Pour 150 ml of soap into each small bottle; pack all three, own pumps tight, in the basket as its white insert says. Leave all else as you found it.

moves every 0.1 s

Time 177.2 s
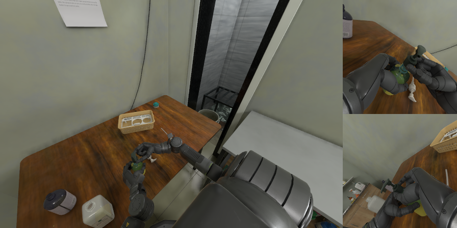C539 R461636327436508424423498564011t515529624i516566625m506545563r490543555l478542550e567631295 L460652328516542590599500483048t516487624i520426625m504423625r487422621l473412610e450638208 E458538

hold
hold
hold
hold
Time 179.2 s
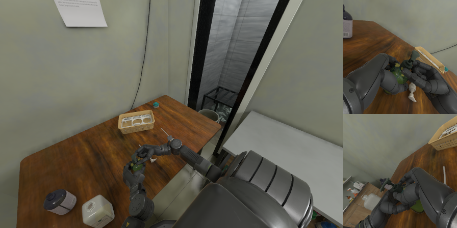C539 R461641327436509424423499564011t517529624i516566625m506545563r490543555l478542550e566632294 L460652328515542590598500483047t516487624i520426625m504423625r487422621l473412610e450638208 E458538

hold
hold
hold
Re503498504
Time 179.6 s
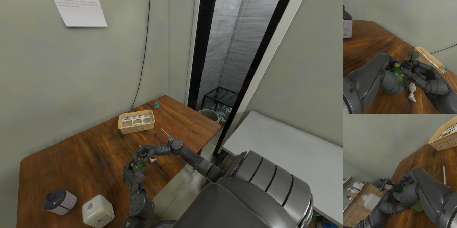C539 R461641327436509424423499564011t517529624i516566625m506545563r490543555l478542550e566632294 L460652328515542590599500483047t516487624i520427625m504423625r487422621l473412610e450638208 E458538

Re510492513
Rt500520493e516485522
R499500501e517481527
Re516480527 Lt501470494i500518496
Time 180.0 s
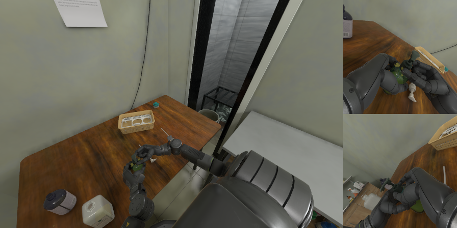C539 R461641327436509424423499564011t517529624i516566625m506545563r490543555l478542550e571627302 L460652328515542590599500483047t516487624i520427625m504423625r487422621l473412610e450638208 E458538

Re513480526
Re511480525
R499500500e508480524
Re505485518
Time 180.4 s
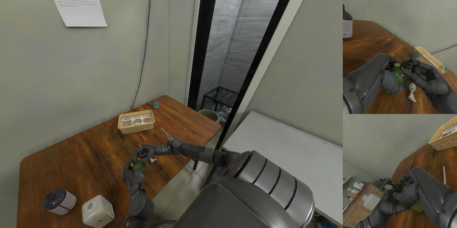C539 R461641327436509424423499564011t517529624i516566625m506545563r490543555l478542550e575619311 L460652328515542590599500483047t516487624i521427625m504423625r487422621l473412610e450638208 E458538

hold
hold
hold
Rt499518494i502483494
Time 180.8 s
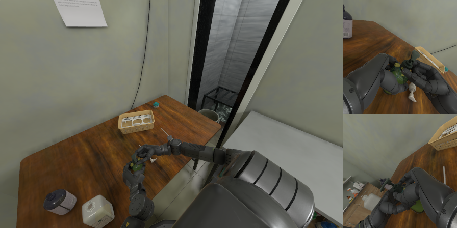C539 R461641327436509424423499564011t517529624i516566625m506545563r490543555l478542550e576617314 L460652328515542590599500483047t516487624i521427625m504423625r487422621l473412610e450638208 E458538

Rt500508498i501492498
Rt500499500i500501500e499503496
hold
Rt500499500i500502500
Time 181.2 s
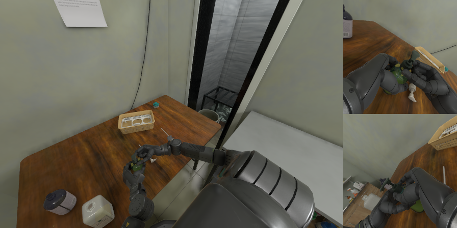C539 R461641327436509424423499564014t518527624i516568625m506545563r490543555l478542550e576618313 L460652328515542590599500483047t516487624i521427625m504423625r487422621l473412610e450638208 E458538

R500500500t500498500i500502500
R502499503t500496500i500503500
R505497506t499489500i500509500m500499505r500498504l500498504
R509495512t498487500i499512500m500498507l500499503e503499500
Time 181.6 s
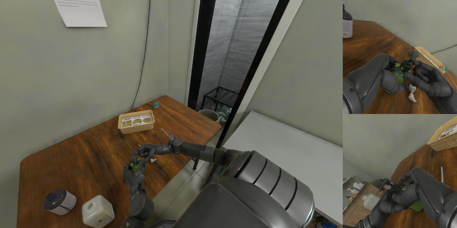C539 R462641328436509424423499564024t517520624i516574625m506544565r490542557l478541552e576618313 L460652328515542590599500483047t516487624i521427625m504423625r487422621l473412610e450638208 E458538

R511492516501499500500i499509500m500498507r500498507l501498506e503499500
R510487519504497501500m500500506l500499503e501498503
R506480518507496501500t499499500i500500501m500501505r500500502e499493510
R499473515510494500500t499495500i500505500r500500502l500500502
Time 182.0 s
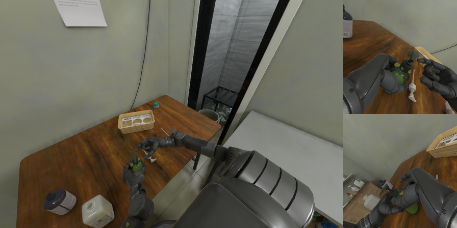C539 R466635335439513422421494561034t515513624i515581626m506543573r490541562l478539556e577616314 L460651328515542589599500483047t516487624i521427625m504423625r487422621l473412610e450638207 E458538

R492467510514492500500t499490500i500511500r500500502
R486464507516490501500t500487500i500513500
R483461505517490501500i500509500r500500502l501500502
R483459504518490501500
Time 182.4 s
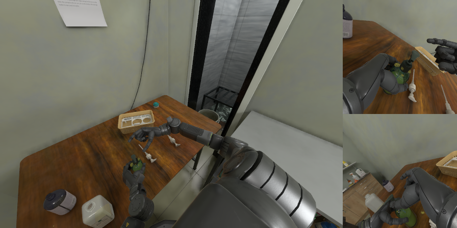C539 R462621338449531420414481547054t515500624i515594626m506543574r490541565l479539559e573610324 L460652328515542590599500483047t516487624i521427625m504423625r487422621l473412610e450638207 E458538

R483460503518490501500r500499501
R483460504517490501500
R483461504517490501500e477480523
R483461503517490501500e476479522
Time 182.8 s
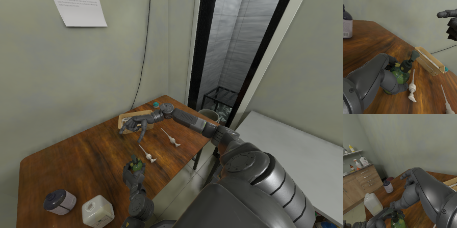C539 R456606340460550423409471529055t515499624i515594626m506543574r490540566l479539559e564603333 L460652328515542590599500483047t516487624i521427625m504423625r487422621l473412610e450638207 E458538

R483461503517490501500e474479521
R483460503517490501500
R483460503518490501500
R483460502518490501500
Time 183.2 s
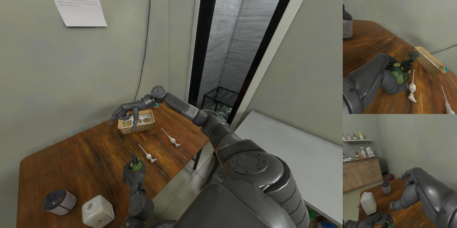C539 R450593342468565431407466510055t515499624i515594626m506543574r490540566l479539559e553594341 L460652328515542589599500483047t516487624i521427625m504423625r487422621l473412610e450638207 E458538

R484462501517490501500
R484461501517490501500
R484464500518489501500
R486471496518489501500
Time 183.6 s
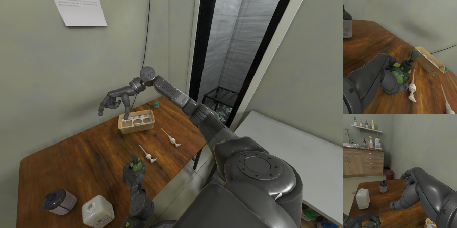C539 R444577343478582447408465485055t515499624i515594626m506543574r490540566l479539559e540584346 L460652328515542590599500483047t516487624i521427625m504423625r487422621l473412610e451638207 E458538

R488482491517489500500
R491495485516488499500
R493503480515487498500
R498510476513486498500
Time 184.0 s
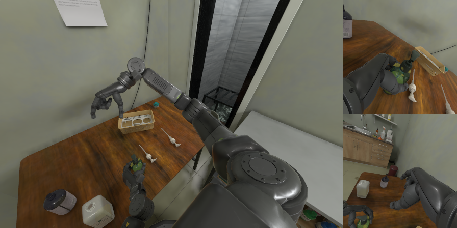C539 R441576338487592463412472463055t515499624i515594626m506543574r490540566l479539559e531578347 L460652328516542589599500483047t516487624i521427625m504423625r487422621l473412610e451638207 E458538

R504512475512485498500
R513513474510484498500e502500500
R519515475507483498500
R522521480506483498500
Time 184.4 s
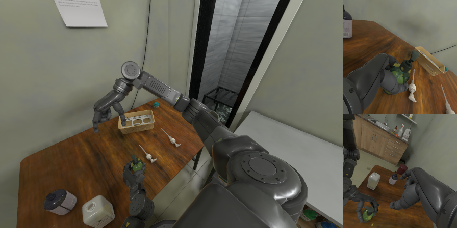C539 R447583328497596473422480440055t515499624i515594626m506543574r490540566l479539559e531578347 L460652328516542589599500483047t516487624i521427625m504423625r487422621l473412610e451638208 E458538

R522529485506483499500
R519540490508483500500
R516547494509483501500
R514553498511484502500 Lt502470494i499518496
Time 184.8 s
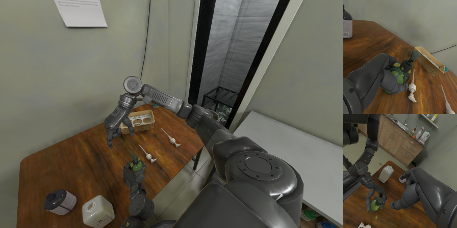C539 R454599326501599484439488422055t515499624i515594626m506543574r490540566l479539559e535584346 L460652328516542589599500483047t516487624i521427625m504423625r487422621l473412610e451638207 E458538

R513554500511484502500
R511550499510486502500
R509543499508488501500e510511496
R507532499506491501500
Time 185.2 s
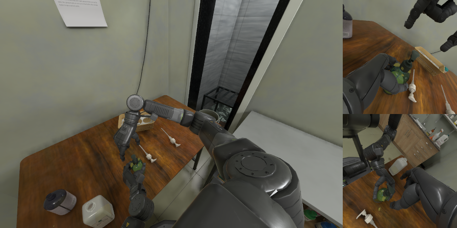C539 R459619326501600497454498411055t515499624i515594626m506543574r490540566l479539559e539591343 L460652328516542589598500483047t517487624i521427625m504423625r487422621l473412610e451638207 E458538

R504519500504494501500
R502509499
hold
hold
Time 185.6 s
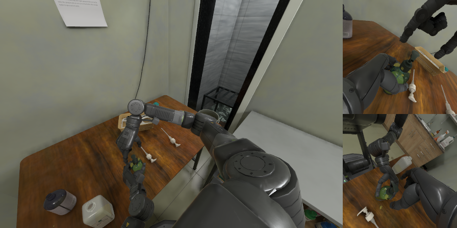C539 R460623326500600500458500409055t515499624i515594626m506543574r490540566l479539559e541592343 L460652328515542590598500483047t517487624i521427625m504423625r487422621l473412610e451638207 E458538

hold
hold
hold
R500498499
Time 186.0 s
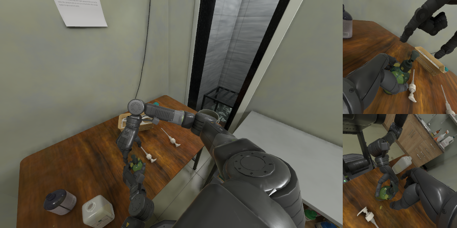C539 R460623326500600500458500409055t515499624i515594626m506543574r490540566l479539559e541592343 L460652328515542590598500483047t517487624i521427625m504423625r487422621l473412610e451638207 E458538

hold
hold
hold
Ri500501500m500500501
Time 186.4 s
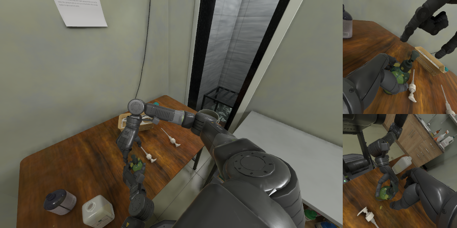C539 R460623326500600500458500409055t515499624i515594626m506543574r490540566l479539559e541592343 L460652328515542590598500483047t517487624i521427625m504423625r487422621l473412610e451638207 E458538

Rt500498500i502504500m499501512r500499505l500499501
Rt500493500i504508500m498511532r499501525l501497513
Rt500490499i505509499m498539546r496526550l499509538
Rt500492499i504507499m498559537r496558549l495541547
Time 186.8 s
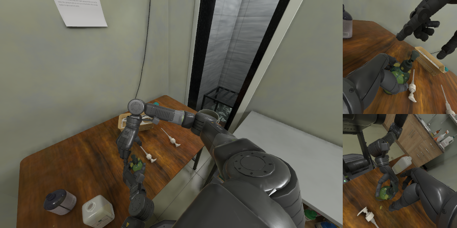C539 R460623326500600500458500409079t515491624i519604625m504565617r488550606l479540587e541592343 L460652328515542590598500483047t517487624i521427625m504423625r487422621l473412610e451638207 E458538

Rt500496499m500545518r498559529l492567527
Rm500525502r501537507l491555505
Rm500511500r501517498l498528493
Rm500507500r500509498l500508496
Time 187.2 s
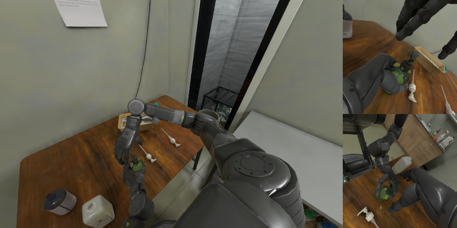C539 R460623326500600500458500409096t515488623i521604625m504604626r488602622l471603603e541592343 L460652328515542590598500483047t517487624i521427625m504423625r487422621l473412610e451638208 E458538

R499500499t500505501i500494501m500492500r500497499l502494503
R499502499501499500500t500510502i500489501r500489500l501492504
R499506499t500513501i500490500m500489500r500488500l501491504
R499510499500498500500t500512500i500494499m500490500r500489500l500491503
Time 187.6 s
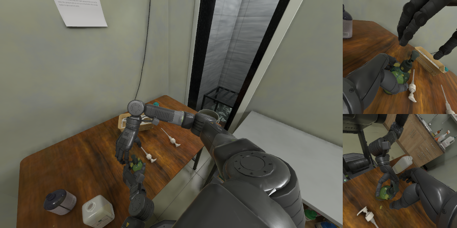C539 R460624326500600500459500409078t515500625i521592626m504594625r487593622l473594607e541593343 L460652328515542590598500483047t517487624i521427625m504423625r487422621l473412610e451638208 E458538

R498513500500498500500t500510500i500493499m500488500r500488500l500491502
R498514500t500510500i500490500m500488500r500489500l500491501
R499515499501499500500t500510500i500490500m500495500r500495500l500493501
R499515499t500503500i500496500m500495500r500497500l500496500 Lt500470494
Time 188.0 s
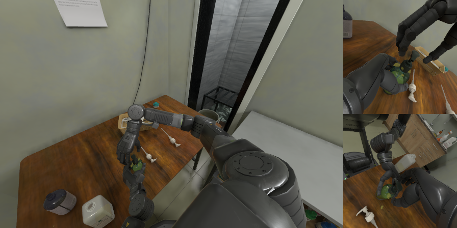C539 R460631326500600501461501408055t515512625i521582626m504582626r488582622l472583609e540595342 L460652328515542589598500483047t517487624i521427625m504423625r487422621l473412610e451638207 E458538

R499514499t500502500i500496500
R499514499t500503500m500498500
R500513499t501521497i500488499m500495499
R500511499t500502500i500499500m500500499
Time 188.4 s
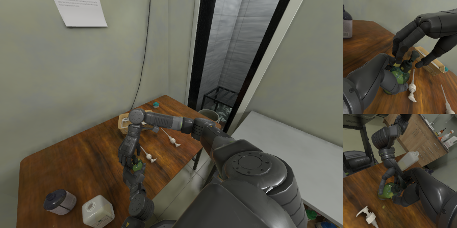C539 R459636326500600501461501408039t516522624i521574625m504577625r488580622l472582609e541597341 L460652328516542590598500483047t516487624i521427625m504423625r487422621l473412610e451638208 E458538

R500508499m500501500
R499506499
R499503499
hold
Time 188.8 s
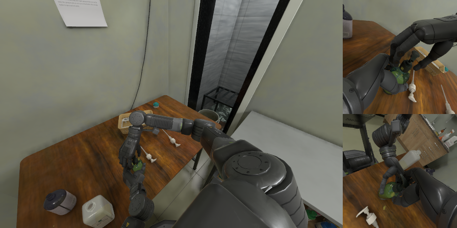C539 R459639326500600501461501408049t515515625i521579626m504580625r488580622l472582609e541598340 L460652328516542590599500483047t516487624i521427625m504423625r487422621l473412610e451638207 E458538

hold
Rt500503500i500496500m500497500r500497500l500496500
Rt500509500i500491500m500492500r500491500l500491500
Rt500512500i500487500m500488500r500488500l500487500
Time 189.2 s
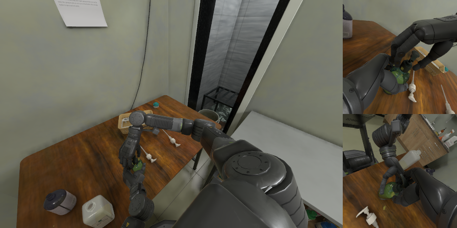C539 R459639326500600501461501408039t515520625i521573626m504574625r488575622l472576609e541598340 L460652328516542590599500483047t516487624i521427625m504423625r487422621l473412610e451638208 E458538

Rt500512500i500488500m500488500r500488500l500488500
Rt500505500i500493500m500495500r500494500l500495500
Rt500505500i500500499m500495500r500495500l500497500
Rt501511497i500491497m500498499r500494500l500495500
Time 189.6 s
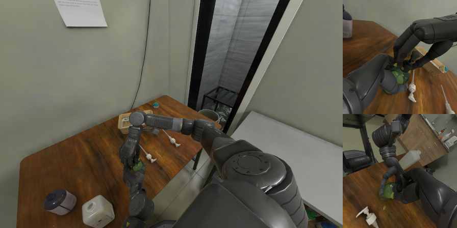C539 R459639326500600501461501408024t515528625i521568626m504565625r488565622l472567609e541598340 L460652328515542589599500483047t516487624i521427625m504423625r487422621l473412610e451638208 E458538

Rt502524492i500484495m500495498
R500500500500502500500t503531487i499478493m500493497
R500499499500516500500t502522492i499482495m500495498
R500499499500532499500t503518494r500498500l500498500
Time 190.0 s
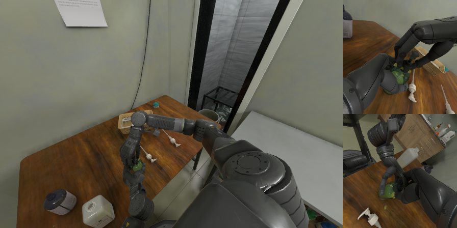C539 R460639326500600501454501411019t514532624i521568626m504564625r488561622l472562609e543599340 L460652328516542590599500483047t516487624i521427625m504423625r487422621l473412610e451638208 E458538

R501500499500546500500t503516494
R501500499500552500500t503514495i499485496
R501500499500554500500t503514496i499486497m500497500
R500499498500554500500t504516495i499485496m500497499
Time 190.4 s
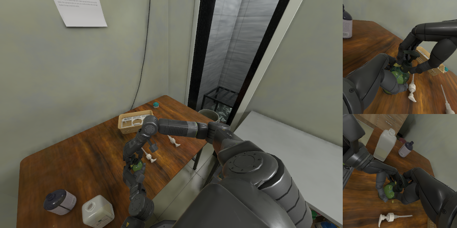C539 R460639326501600500405501469020t514530624i521567626m504563625r488559622l472561609e557600337 L460652328516542589598500483047t516487624i521427625m504423625r487422621l473412610e450638208 E458538

R499500498500554500500t504519494i499484495
R499500498500554500500t503516496i499486496
R499500498500555500500t503514496i499487496m501498499
R499500499501556500500
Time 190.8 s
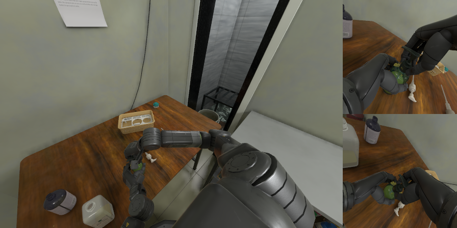C539 R460639325500600499409500541021t514529624i521566626m504563624r488559622l472561609e558607332 L460652328516542590598500483047t516487624i521427625m504423625r487422621l473412610e450638208 E458538

R498500499501555500500t503513497i499488497m500499500
R498500499500552499500t503511498i500490498
R499500499500536499500t501505499i500496499 Lt502471494
R499500499500517499500t500501500i500501500m501500500
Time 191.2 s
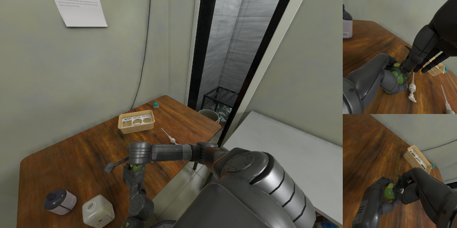C539 R460639325499600499447500585022t514528625i521566626m504564625r488559622l472561609e545618324 L460652328516542590598500483047t516487624i521427625m504423625r487422621l473412610e451638208 E458538

Rt500499500i500502500m500501500r500501500l500501500
Rt501499500i500502500m500502500r500503500l500503500
Rt501498500i500502500m500503500r500504500l500504500
Rt501496500i500505500m500505500r500506500l500506500
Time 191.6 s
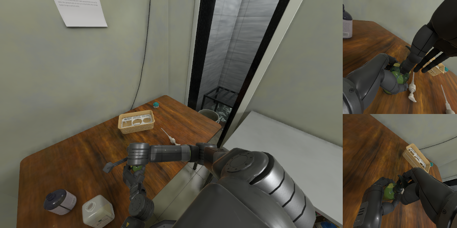C539 R460639325500600499449501586027t514526625i521569626m504566625r488562622l472564609e544619323 L460652328516542590598501483047t516487624i521427625m504423625r487422621l473412610e450638208 E458538

Rt501491499i500508499m500510500r500515500l500513500
Rt501486500i500512499m500515500r500515500l501515500
Rt500484500i500514499m500517500r500519500l500518501
Rt500488500r500514500l501512500
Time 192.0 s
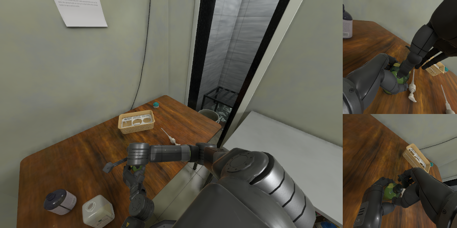C539 R460639325500600499449501586058t515511625i521584625m504584625r488582622l472584610e544619324 L460652328515542590598501483047t516487624i521427625m504423625r487422621l473412610e451638208 E458538

hold
Rl501503499
Rl499505499
R499499499500499500500
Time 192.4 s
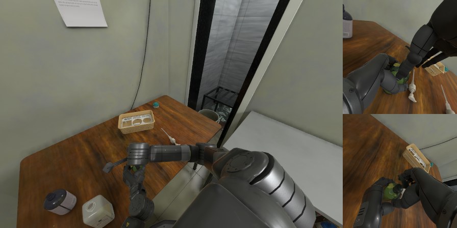C539 R460639325500600499449501586065t515507624i521587625m504587625r487587622l473588609e544619324 L460652328515542590598501483047t516487624i521427625m504423625r487422621l473412610e451638208 E458538

R499499500500486500500
R500499500500470500500
R501499501500455500500
R500499501500446500500
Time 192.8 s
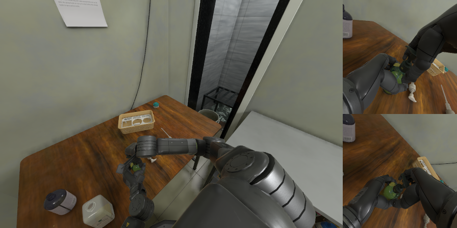C539 R460639325501600500416501555065t515507624i521587625m504587625r488587622l472590609e552614328 L460652328516542590598501483047t516487624i521427625m504423625r487422621l473412610e451638208 E458538

R500499501500443500500
R499499501500444501500e518463523
R499499501499445501500
R499499502499446501500
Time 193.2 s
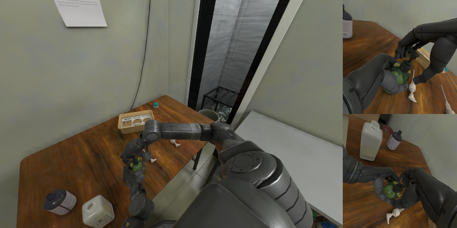C539 R460639326501600501401501490065t515507624i521587625m504587625r488588622l472590609e560600337 L460652328515542590598501483047t516487624i521427625m504423625r487422621l473412610e450638208 E458538

R498499501499446500500
R497499500499444500500
R497499500499442500500
R498499499499441501500
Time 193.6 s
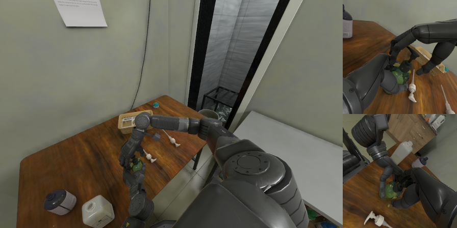C539 R459639326501600500443501418065t515507624i521587625m504587625r488588622l472590609e548596341 L460652328515542590599500483047t516487624i521427625m504423625r487422621l473412610e450638207 E458538

R498498499500444501500t500506500i500494500m500494500r500495500l500495500
R499499499500449500500t500512500i500488500m500489500r500489500l500489500
R499499499500461500500t500507500i500492500m500492500r500493500l500492500
R499499499500478500500t501515499i499492500m500497500r500494500l500495500
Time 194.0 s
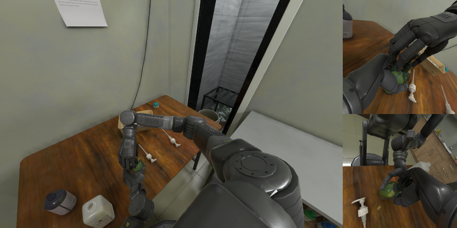C539 R459639326499600500503500400047t515516624i521577625m504578625r488579622l472580609e531595341 L460652328516542590599500483047t516487624i521427625m504423625r487422621l473412610e451638207 E458538

R500499499501490500500t500499500i500499500m500499500
R500499500501496500500t500499500i500499500r500496500l500497500
Rt501521495i500487498m500492499
Rt500502500i500499500m500498500l500499500
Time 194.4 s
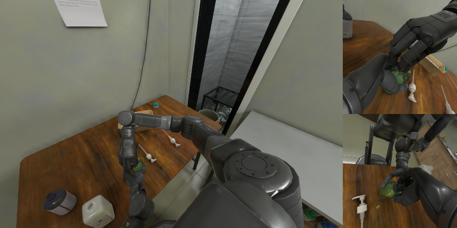C539 R459639326499600500509500400029t515528623i521570625m504574625r488575622l472577609e528594341 L460652328515542590599500483047t516487624i521427626m504423625r487422621l473412610e451638208 E458538

Rt501509499i500496500m500497500
Rt499488502i500505501m500501501
Rt500493501
Rl500499500
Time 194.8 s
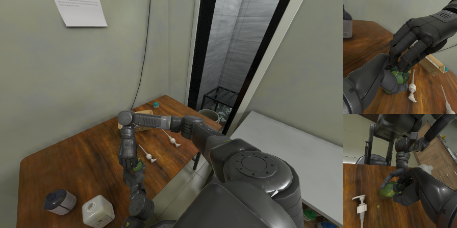C539 R459639326499600501509501400039t515520624i521574626m504574625r488575622l472577609e528594341 L460652328515542589598500483047t516487624i521427626m504423625r487422621l473412610e451638208 E458538

Rt500498500i500501500
hold
hold
R500500498500500499500t500503500i500496500m500497500r500496500l500498500
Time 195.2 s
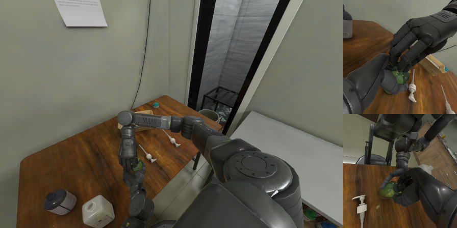C539 R459639326499600501509501400040t515520624i521574626m504574626r488575622l472577609e528594341 L460652328515542589598500483047t516487624i521427626m504423625r487422621l473412610e451638208 E458538

R501500498t500508500i500491500m500491500r500491500l500492500
Rt500506499i500496499m500498499r500494500l500493500
R500499499500503500500t502525493i499487497m500493498r500494499l501493500
R500499499500517500500t505542480i499477491m500489495
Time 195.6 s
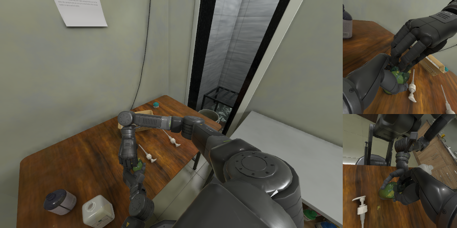C539 R460639326500600500505500400021t515531623i521568625m504567624r488566622l472568609e529594341 L460652328515542590599500483047t516487624i521427625m504423625r487422621l473412610e451638208 E458538

R500499499500534500500t508550469i499469487m501484494e530503503
R501499499500547500500t506541476i499472488m501488495r500499500l500499500
R501499499500554500500t505535482i499473490m501488496r500497500l500497500
R501499499500558500500t505532484i499474491m500488496
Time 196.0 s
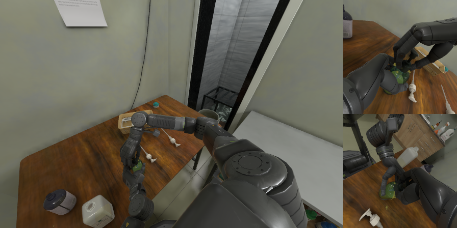C539 R460639326501600500443501418019t515534622i522568625m504567624r488564621l473565609e544596341 L460652328516542589598500483046t517486624i521427626m504423625r487422621l473412610e451638207 E458538

R501499499500558500500t505531485i499475491m500489496
R500499498500555500500e538505491
R500499498500552501500
R499500498500552501500t505533483i497474490m501489496
